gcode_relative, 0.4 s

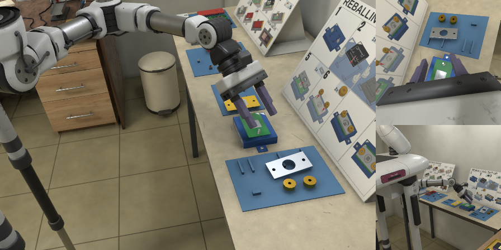R 760 -150 75, 27 -62 -73, -94 -35 -5, 55. Base. Camera 459 -745 574, 16 77 -61, 96 -27 -9

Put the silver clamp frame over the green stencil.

G91 G1 X-0.1 Y-39.2 Z-2.2 A0.0 B-2.4 C24.8 S55.4
